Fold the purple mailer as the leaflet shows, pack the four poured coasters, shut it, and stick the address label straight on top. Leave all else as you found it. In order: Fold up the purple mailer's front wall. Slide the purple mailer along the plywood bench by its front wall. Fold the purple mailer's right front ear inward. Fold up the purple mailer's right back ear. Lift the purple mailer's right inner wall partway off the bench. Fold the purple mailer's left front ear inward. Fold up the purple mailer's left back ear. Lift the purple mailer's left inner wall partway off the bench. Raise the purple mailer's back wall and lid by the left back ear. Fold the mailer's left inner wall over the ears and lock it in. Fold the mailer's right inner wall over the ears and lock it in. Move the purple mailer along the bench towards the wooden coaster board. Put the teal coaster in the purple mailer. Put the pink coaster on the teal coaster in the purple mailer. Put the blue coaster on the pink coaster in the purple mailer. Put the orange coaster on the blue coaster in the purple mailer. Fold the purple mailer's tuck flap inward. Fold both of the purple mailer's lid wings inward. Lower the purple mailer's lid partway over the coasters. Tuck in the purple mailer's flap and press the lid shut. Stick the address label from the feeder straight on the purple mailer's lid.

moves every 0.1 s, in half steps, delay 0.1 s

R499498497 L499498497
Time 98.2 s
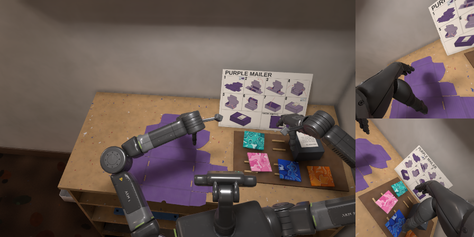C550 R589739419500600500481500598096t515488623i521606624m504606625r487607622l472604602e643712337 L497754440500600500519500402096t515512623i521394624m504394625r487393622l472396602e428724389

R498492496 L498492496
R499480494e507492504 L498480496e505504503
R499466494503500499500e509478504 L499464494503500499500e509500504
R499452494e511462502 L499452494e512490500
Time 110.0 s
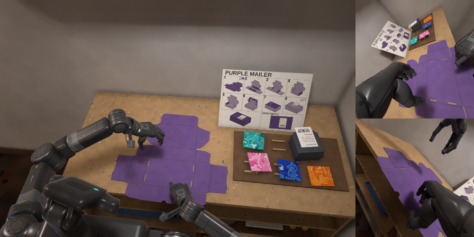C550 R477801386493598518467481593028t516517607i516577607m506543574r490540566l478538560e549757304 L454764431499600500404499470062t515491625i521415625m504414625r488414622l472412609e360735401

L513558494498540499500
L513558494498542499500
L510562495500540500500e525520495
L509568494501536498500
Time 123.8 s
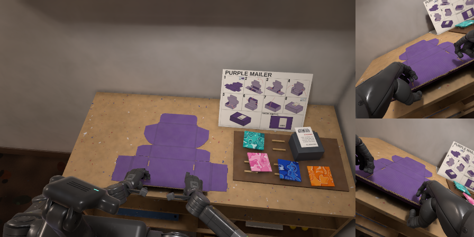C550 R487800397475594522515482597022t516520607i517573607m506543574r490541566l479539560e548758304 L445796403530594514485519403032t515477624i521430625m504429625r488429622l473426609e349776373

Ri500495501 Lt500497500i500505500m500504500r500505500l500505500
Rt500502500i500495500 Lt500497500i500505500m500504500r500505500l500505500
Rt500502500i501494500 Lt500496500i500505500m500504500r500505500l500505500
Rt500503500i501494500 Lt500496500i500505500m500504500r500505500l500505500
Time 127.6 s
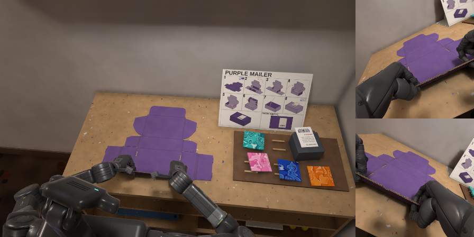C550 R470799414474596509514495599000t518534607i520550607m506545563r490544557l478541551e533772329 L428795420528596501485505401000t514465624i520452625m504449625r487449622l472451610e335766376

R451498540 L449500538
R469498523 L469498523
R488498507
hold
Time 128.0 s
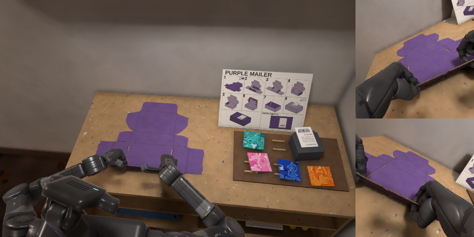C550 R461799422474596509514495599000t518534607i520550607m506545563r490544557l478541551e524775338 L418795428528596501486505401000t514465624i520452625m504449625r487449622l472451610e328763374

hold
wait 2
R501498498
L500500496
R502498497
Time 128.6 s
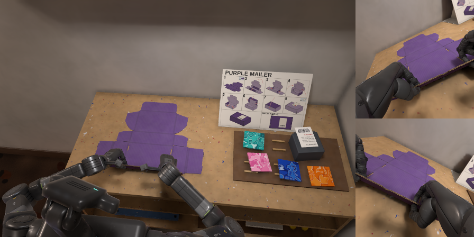C550 R461799422474596509514494599000t518534607i520550607m506545563r490544557l478541551e524775338 L419795428528596501486505401000t514465624i520452625m504449625r487449622l472451610e328763374

hold
R501498498 L501498498
hold
Li500507497
R500498500500500500500t500504498i500497498 Lt501493498i500503499m500501499r501502499
Rt500499500i500500501 Lt500501500i500499500m500499500r500499500
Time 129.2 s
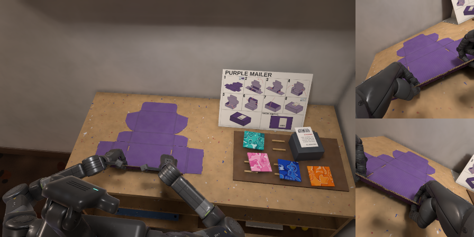C550 R461799421474596509514494599000t518534607i520550607m506545563r490544557l478541551e524775338 L419795427528596501486505401000t514465624i520452625m504449625r487449622l472451610e328763374

Ri500501500 Ll500499500
Rt500498499i500502500 Lt500501500i500498500m500498500r500498500l500498500
Rt500498499i500503500 Lt500501500i500496501m500497500r500497500l500497500
Rt500497500i499504500 Lt500502499i500491502m500496500r500496500l500496500
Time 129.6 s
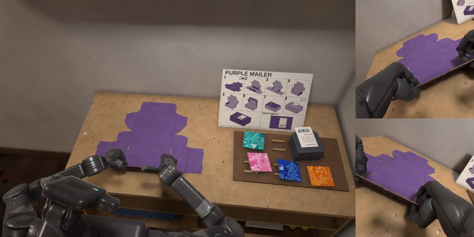C550 R461799422474596509514494599001t518532607i519551607m506545563r490544557l478541551e524775338 L419795427528596501486505401003t514468625i520452625m504448625r487448622l472450609e328763374

Rt499492500i498513500m500499505r500500502l500499503 Lt501508499i500482500m500489500r500489500l500488500
Rt499488499i498517500m500499506r500498505 Lt501513500i500477500m500485501r500484500l500481500
Rt498487502i497519500m500499508r500498503l501498504 Lt501515500i500480499m500485500r500482500l500478500
Rt498485510i497517505m500500506r500497504l501499504 Lt500516500i501482499m500483500r501483500l500483500
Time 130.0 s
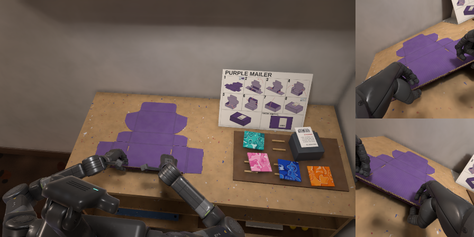C550 R461799422474596509514494599015t517523607i518564607m506544567r490543560l478541554e524775338 L419795427528596501486505401024t515476624i520437626m504437625r487436622l472437610e328763374

Rt499486515i498517513m500500505r500498503l501499504 Lt500515500i501485500m500483500r501487500l500483499
Rt501484513i499517516r500498503l500500503 Lt500508500r500489499
Rt502487508i500510511r500500502 Lt500502500
Rt501493503i501506504r500500502l500500501 Ll501498500
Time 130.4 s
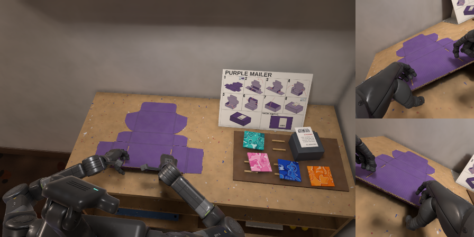C550 R461799422474596509514494599047t516504622i514588621m506543574r490540564l479539558e524775338 L419795427528596501486505401062t515493624i521416625m504416625r488417622l472414609e328763374

Rt499500501 Lt500499500r500499500
Rt498502500 Lt500499500
hold
hold
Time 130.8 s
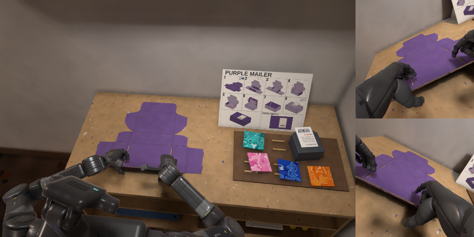C550 R461799422474596509514494599055t515499625i515594625m506543574r490540566l478539559e524775338 L419795427528596501486505401062t515492624i521415625m504415625r487414621l473412609e328763374

R501482498 L499482497
R501456498e508484517 L499454497
R500436500e509478527 L500434500
R498432499 L502428501
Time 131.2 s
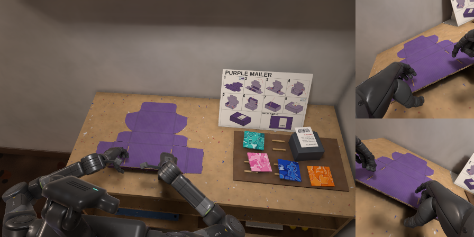C550 R461794422474596509514494599054t515499625i515594625m506543574r490540566l478539559e525774339 L419790427528596501486505401062t515492624i521415625m504415625r487414621l473412609e328762375

R510438488499492497500 L503444502501512503500
R527446470499482490500 L507466507502526504500
R543454456499474483500 L510484511504536505500
R549458450497470479500 L511490512504540505500e491472513
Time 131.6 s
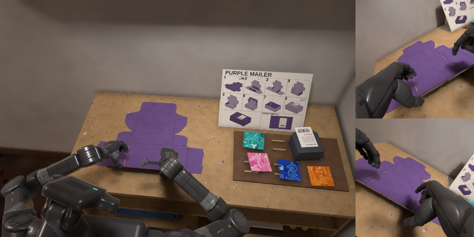C550 R465783418478597507507494600054t515499625i515594625m506543574r490540566l478539559e529769343 L420781428526596499475506403062t515492624i521415625m504415625r487414621l473412609e328757380

R553460448497470479500 L511490512504540505500e493470515
R551460450497468479500 L511490512504538505500
R550460452497468479500 L511490509504538505500
R550460452497468479500 L511490509504540505500
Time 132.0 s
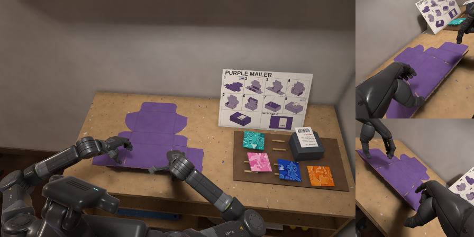C550 R475775408492600502484496599055t515499625i515594625m506543574r490540566l478539559e540759338 L422779431521598495449507414062t515492624i521415625m504415625r487414621l473412609e327751382

R537468462498476484500 L511490512504540505500
R517484480 L511490512504540505500
R503494495 L512490510504540505500
L510490511504538505500
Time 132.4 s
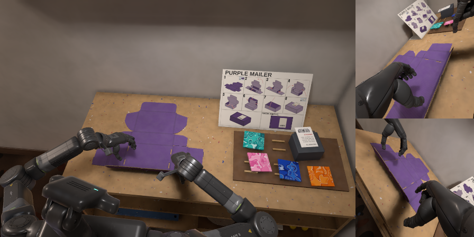C550 R482770402500600501471499596055t515499625i515594625m506543574r490540566l478539559e547751333 L424778433516598492427506432062t515492624i521415625m504415625r487414621l473412609e329748386

L511492509504538505500
L513498506504538505500
L512504503506540506500
L514508500508540505500
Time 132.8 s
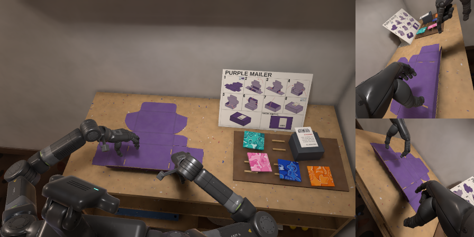C550 R482770402500600501471499596055t515499625i515594625m506543574r490540566l478539559e547751333 L427777435510599491411505454062t515492624i521415625m504415625r487414621l473412609e334745390

L514506500508538505500
L514506500508538505500
L513506501508538505500
L514508500507540507500
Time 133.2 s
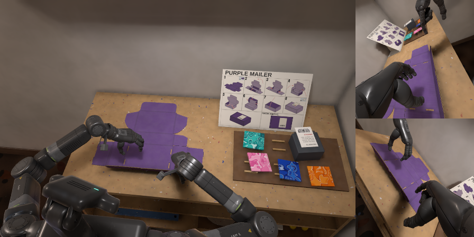C550 R482770402500600501471499596055t515499625i515594625m506543574r490540566l478539559e547751333 L430779436504600495402503480062t515492624i521415625m504415625r487414621l473412609e339745393

L514506500506538506500
L514508500507538504500
L510506499507530504500
hold
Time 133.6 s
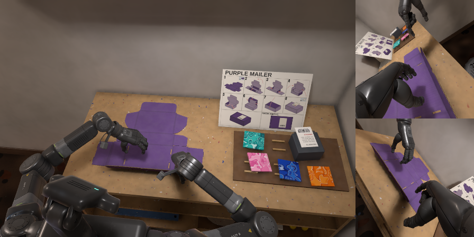C550 R482770402500600501471499596055t515499625i515594625m506543574r490540566l478539559e547751333 L433781436499600499400500507062t515492624i521415625m504415625r487414621l473412609e347744396

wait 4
L497498498
hold
hold
hold
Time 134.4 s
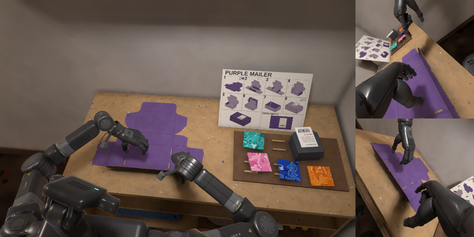C550 R482770402500600501471499596055t515499625i515594625m506543574r490540566l478539559e547751333 L433781436498600500401498510062t515492624i521415625m504415625r487414621l473412609e348743396

R498504499e499508502 L498504499e503514499
R498520499e498526503 L498520499e510548495
R498538499e497546505 L498540499e517578492
R498548499e498556503 L498548499498500499500e519588493
R498546499e498556506 L498544499e517582496
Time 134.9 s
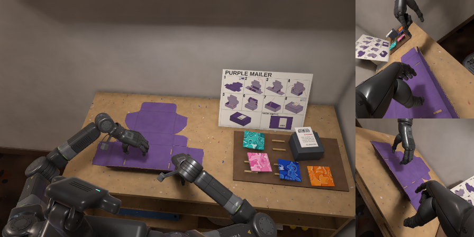C550 R482774402500600500471500596055t515499625i515594625m506543574r490540566l478539559e547755334 L433785436499600500401498510062t515492624i521415625m504415625r487414621l473412609e350752395

R499534497e499550509 L498532499e514570500
Re497530508 Le513546499
L499500497502500501500
R497494498
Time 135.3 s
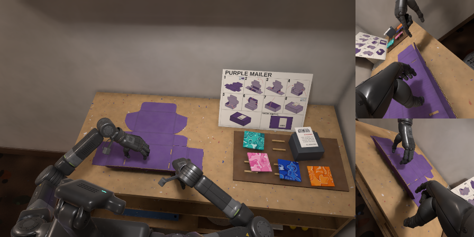C550 R482782402500600501471499596055t515499625i515594625m506543574r490540566l478539559e547765335 L433792436499600500401499510062t515492624i521415625m504415625r487414621l473412609e353766395

hold
hold
hold
R499502494 L500532504
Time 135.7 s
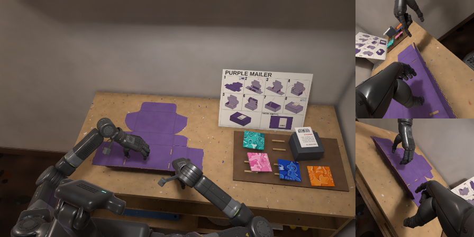C550 R482781402500600501471499596055t515499625i515594625m506543574r490540566l478539559e547765335 L433792436498600500401498510062t515492624i521415625m504415625r487414621l473412609e353766395

R497506491498500499500 L500560504
R497522491 L497564491
R496536495 L495542478501502498500
R498546496 L494530480
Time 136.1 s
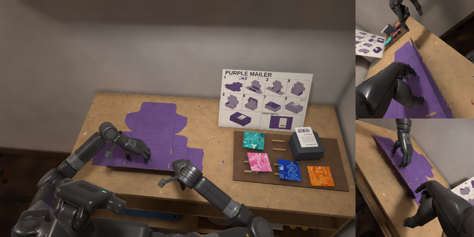C550 R482785401500600500471500596055t515499625i515594625m506543574r490540566l478539559e547766333 L433803436498600500401498511062t515492624i521415625m504415625r487414621l473412609e353771391

R499548497 L498524489
R498548499 L498518496
R500544500 Li500499500
R499528502
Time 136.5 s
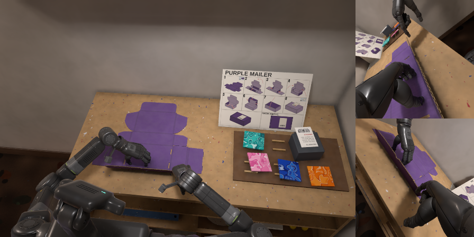C550 R482793400500600500471500596055t515499625i515594625m506543574r490540566l478539559e546769329 L433805434500600501401500511061t515492624i521416625m504416625r487414621l473412609e352772390

R500512500
Li500498500m501498501
hold
Li500497501
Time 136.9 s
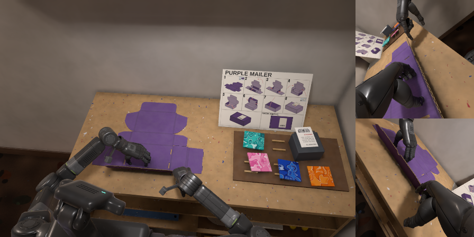C550 R482797400500600500471500596055t515499625i515594625m506543574r490540566l478539559e546770327 L433805434500600501401500511061t515492624i521416625m504416625r487414621l473412609e352772390

hold
R499498502 Lt501499500
R498498503 Lm500498501
Lm500498501
Li500496500
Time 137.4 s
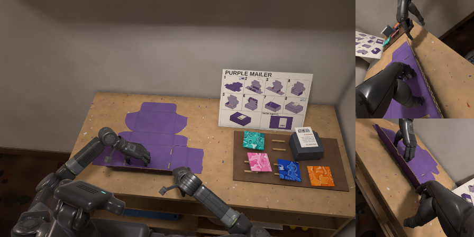C550 R482797400500600500471500596055t515499625i515594625m506543574r490540566l478539559e546770328 L432805434501600501401501511061t515492624i521416626m504415625r487414621l473412609e352772390

hold
hold
R506498528t500503499i499494497 L498524496497498508500t501499501
R509500556 L498530496
R499500575500504500500t500504500i500493493
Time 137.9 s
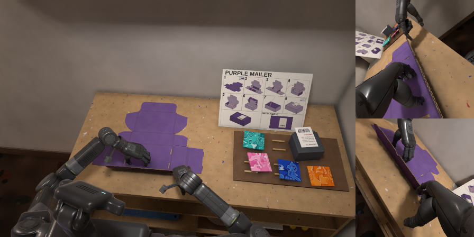C550 R482797403500600500471500596050t515501624i515589624m506543574r490540566l478539559e546770329 L432805434500600501401500511061t515492625i521416626m504415625r487414621l473412609e352772390

R482500579500508500500t500505496i500496492 L498532496497500508500i500495500m500497501
R461498575500512500500t500506493i500497492
R450498566500514500500t500504493i500498493 L495532497i500494500
R444498550500516500500t500504492i501498492
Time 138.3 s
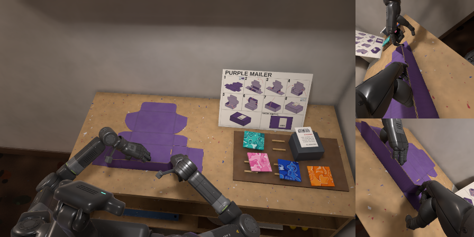C550 R478797418500600500477500597039t515508619i515580614m506543574r490540566l478539559e538774341 L433805434500600500401500511061t515492625i521416625m504416625r487414621l473412609e352772391

R446500536500518500500t500505491i501497494 Lt502499500m500496501
R452500523500518500500t501505492i501497497 Lt502499499i500493500
R461500516501516498500t501505494i501496500
R470500509501512498500t501504497i501495501
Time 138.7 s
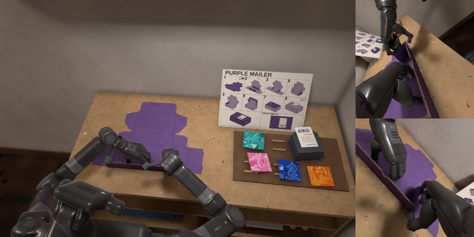C550 R468797425500600500489500599031t516514609i516576607m506543574r490540566l478539559e527778352 L432805434500600500401500511061t515491624i521415625m504415625r487414621l473412609e352772391

R475500505500510500500t500505498i500495500
R481500504500508500500t500499500i501495500
R482500502500506500500i501495500 Lm499497502
R484500502500506500500t500501500i500499500
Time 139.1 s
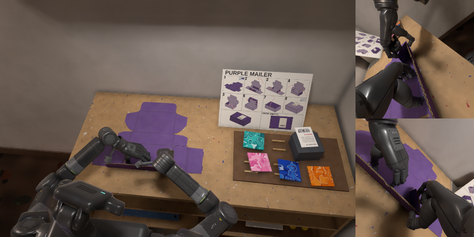C550 R463797425500600500496500600025t516516607i517570608m506543574r490540566l478539559e521779355 L432805434501600500401501511062t515491624i521415625m504414625r487414621l473412609e352772390

R486500500t500505499i500499499r500500499 Lt501500501
R490500501500504500500t500506499i500499499m500500497r500500497l501500498
R492500502500504500500i500498499
R492500502500506500500t500503499i500498499m500500497r500500497l501500497 Li501493500
